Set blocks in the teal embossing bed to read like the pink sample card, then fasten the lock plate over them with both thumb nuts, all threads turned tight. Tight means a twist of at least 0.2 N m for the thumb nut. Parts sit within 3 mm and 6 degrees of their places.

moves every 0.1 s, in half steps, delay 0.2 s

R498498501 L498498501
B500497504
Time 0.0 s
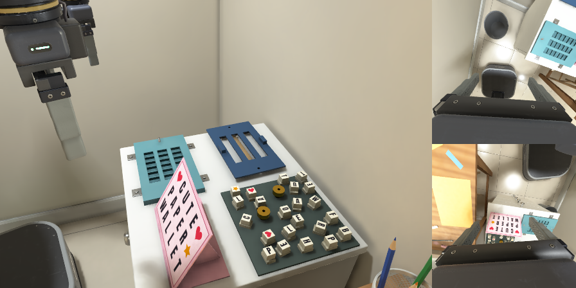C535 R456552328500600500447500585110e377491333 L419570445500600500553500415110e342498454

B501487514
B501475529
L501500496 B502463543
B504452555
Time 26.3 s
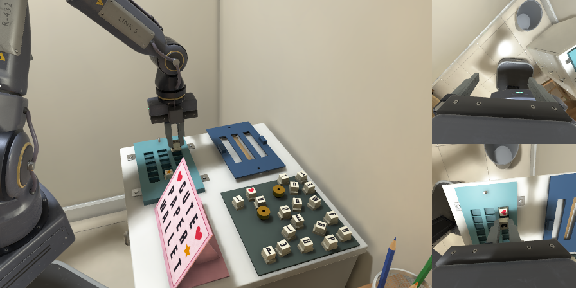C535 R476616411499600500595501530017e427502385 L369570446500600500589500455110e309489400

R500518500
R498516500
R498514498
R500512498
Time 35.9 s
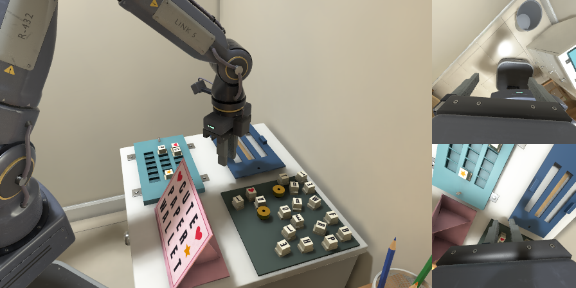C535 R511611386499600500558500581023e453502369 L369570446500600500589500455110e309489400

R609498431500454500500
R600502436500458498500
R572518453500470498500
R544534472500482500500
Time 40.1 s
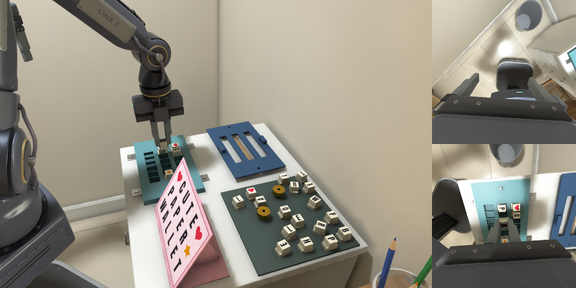C535 R467614408501600499595500530017e420498381 L369570446500600500589500455110e309489401

R500500500
hold
hold
hold
hold
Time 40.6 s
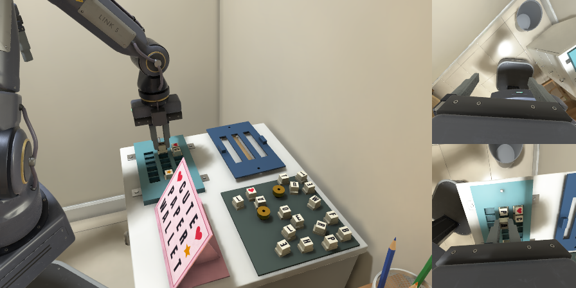C535 R467616408501600500596499530017e421499382 L369570446500600500589500455110e309489400

R500500498
hold
hold
R500498498
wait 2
R500506498502500502500
R500514498
R500520498
R498518500
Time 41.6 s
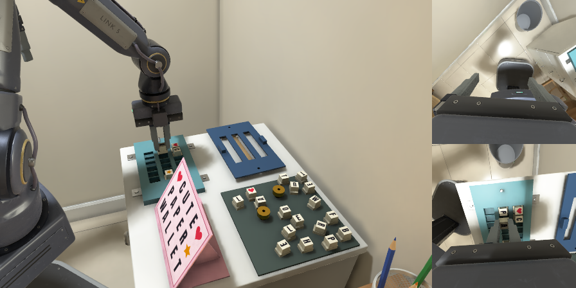C535 R467617408500600500596500530017e422499383 L369570446500600500589500455110e309489401

R498516498
R500514498
R500510498
R500508498500500500510
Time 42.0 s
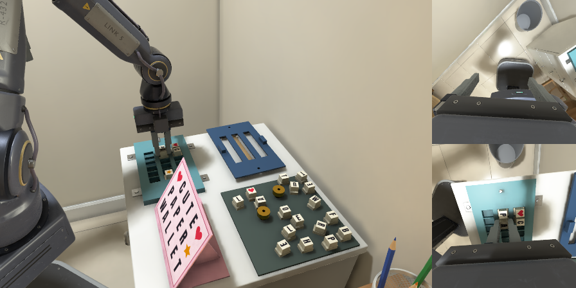C535 R467620408500600500596500530017e424501385 L369570446500600500589500455110e309489400

R498504498500500500506
hold
hold
R500496500
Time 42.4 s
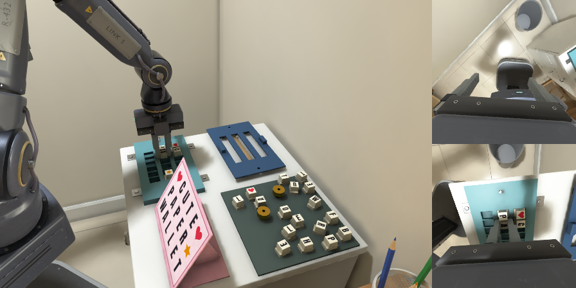C535 R467622408500600500596500530022e425502386 L369570446500600500589500455110e309489400

R500480500
R505460495
R529444475
R555442456
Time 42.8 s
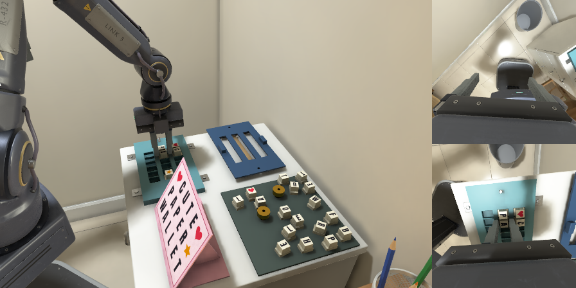C535 R467620408500600500595500530023e424501385 L369570446500600500589500455110e309489400

R582462436
R598484423
R603498420
R603500418
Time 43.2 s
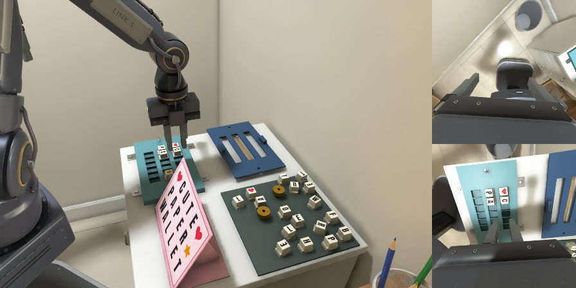C535 R480610398499600501596500530023e428496376 L369570446500600500589500455110e309489401

R603500418
R606498417
R603498418
R603498418
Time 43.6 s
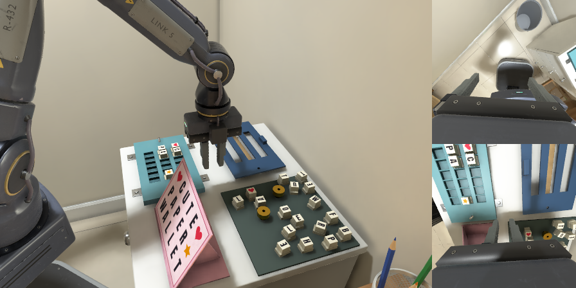C535 R503610381499600500595501530023e444498372 L369570446500600500589500455110e309489400

R601500418
R601500418
R601498420
R603498420
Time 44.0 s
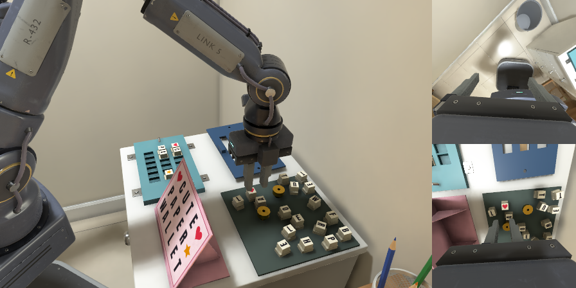C535 R525611364499600500595501530023e460505368 L369570446500600500589500455110e309489400

R603498418
R599502421500502498500
R575518439
R546534464
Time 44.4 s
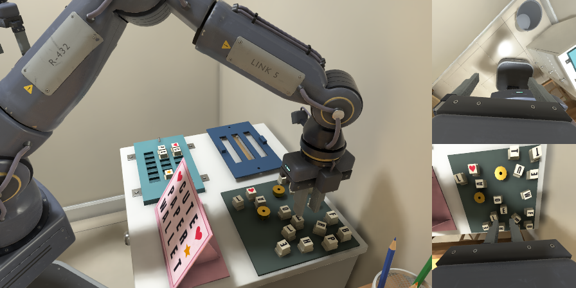C535 R547610347499600500595501530023e476516362 L369570446500600500589500455110e309489400

R519530485e523534498
R503516494
R498506500
hold
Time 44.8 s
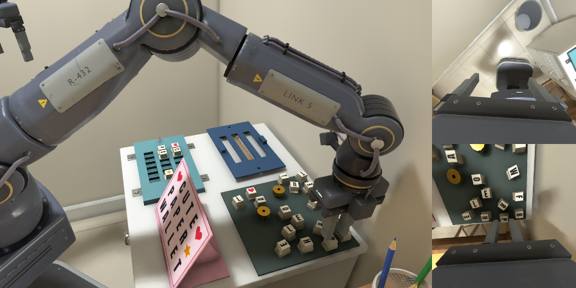C535 R556616340499600500596501529023e486527357 L369570446500600500589500455110e309489400

hold
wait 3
R496496499
hold
hold
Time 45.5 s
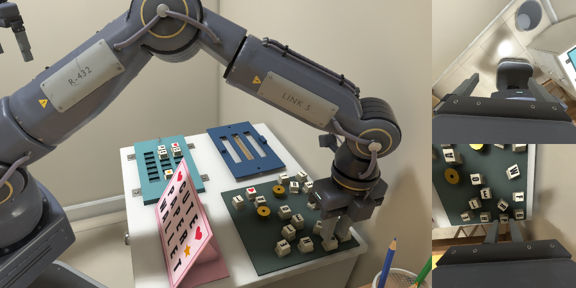C535 R556617340500600500596500529023e486528358 L369570446500600500589500455110e309489400

R498498500
hold
R498500500
R498510502
R500520502
R498524502
R498520500500498500490
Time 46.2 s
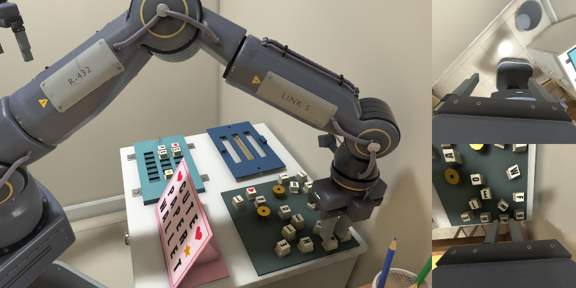C535 R555618340500600500596500529023e486528358 L369570446500600500589500455110e309489400

R498512500
hold
hold
R498496500
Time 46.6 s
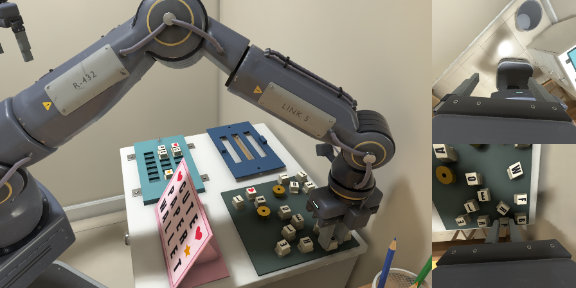C535 R556622340500600500595500530017e487530358 L369570446500600500589500455110e309489400

R498480500
R493462503
R472442519
R446436538
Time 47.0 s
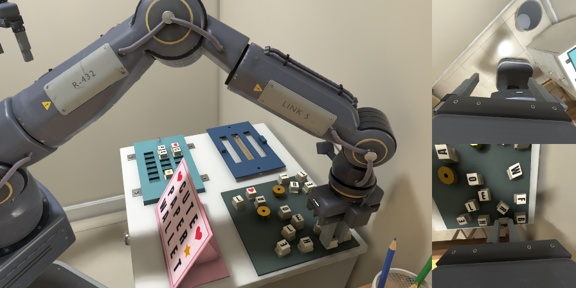C535 R556620341500600500595500530017e487529358 L369570446500600500589500455110e309489400

R420456556
R404484567
R394496575e424442536
R394498573
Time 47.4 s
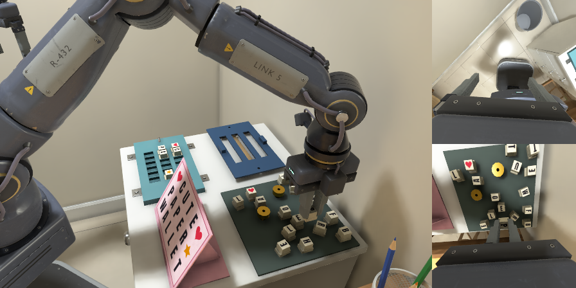C535 R543610350500600500595500530017e477517361 L369570446500600500589500455110e309489401

R394498573
R394498573
R394498573
R394498575
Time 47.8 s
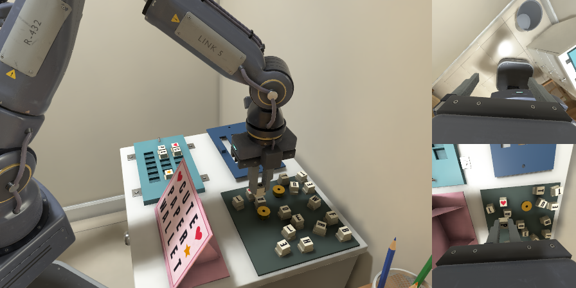C535 R521610366500600500595500530017e461505367 L369570446500600500589500455110e309489401

R394498573
R394498573
R396498574
R396498574
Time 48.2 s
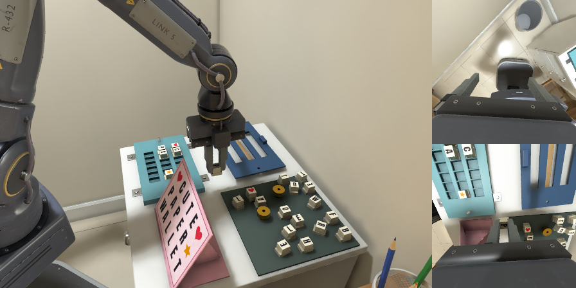C535 R499610382500600500595500530017e445498370 L369570446500600500589500455110e309489401

R396498574
R401502569500500500500
R427516549
R453530532
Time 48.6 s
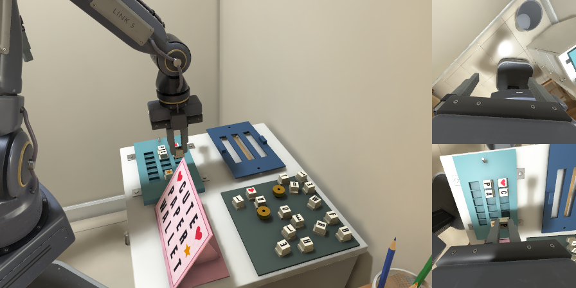C535 R477610397500600500595500530017e429495374 L369570446500600500589500455110e309489401

R479528514
R493516503
R498506498
hold
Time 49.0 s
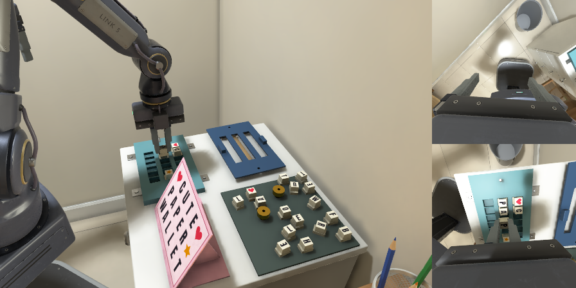C535 R468615403500600500596500530017e423497379 L369570446500600500589500455110e309489401

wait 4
R502500498
hold
hold
hold
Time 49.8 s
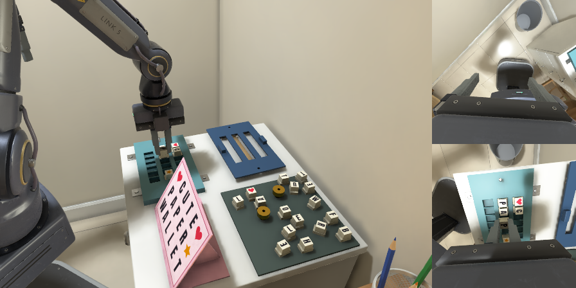C535 R469616403500600500595500530017e424498379 L369570446500600500589500455110e309489400

R500506498
R500514498
R500518498
R498518500500498500500
R498516500
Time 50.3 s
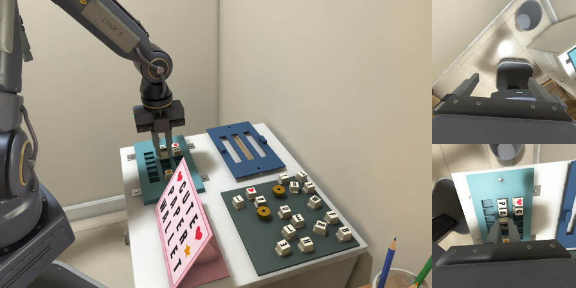C535 R469618403500600500595500530017e425498380 L369570446500600500589500455110e309489400

R500512498
R498508498
R498506498500500500510
R498504498500500500506
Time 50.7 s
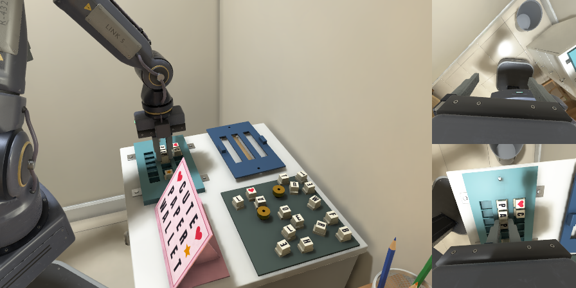C535 R469621403500600500595500531017e427500382 L369570446500600500589500455110e309489400

hold
hold
R500498500
R500498500
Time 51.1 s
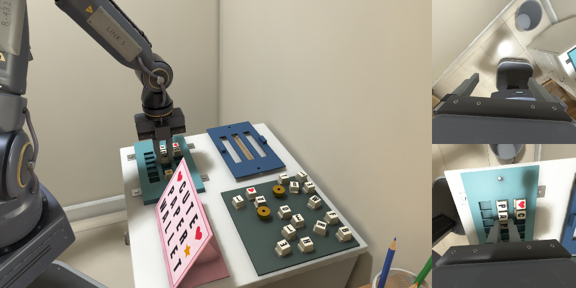C535 R469622403500600500595500530019e427500383 L369570446500600500589500455110e309489400

R500496498
R500482498
R505464495
R524444480
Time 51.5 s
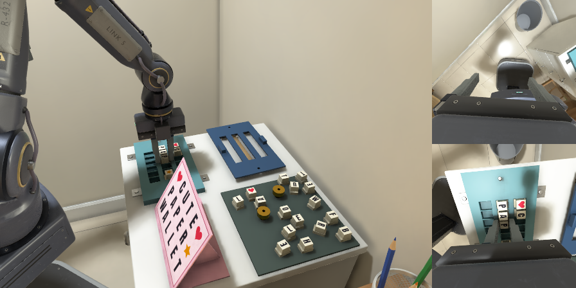C535 R469622403500600500595500531023e427500383 L369570446500600500589500455110e309489400

R550438461500498500500
R576458441500494500500
R592486426500494500500
R598500417500494500500
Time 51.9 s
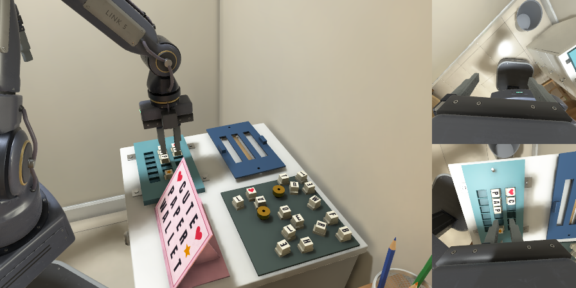C535 R476611398500600500595500532023e427496376 L369570446500600500589500455110e309489400

R596500413500494500500
R588498411500494500500
R585498406500494500500
R581498406498494500500e557516478
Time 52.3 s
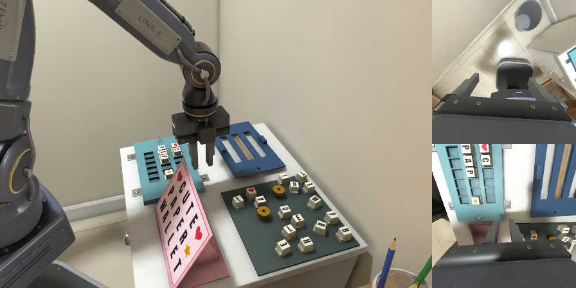C535 R494610383500600500593500536023e441496369 L369570446500600500589500455110e309489400

R582498402498494498500e559520479
R580500403500494498500e560524475
R578500403500494500500
R576500403500494500500
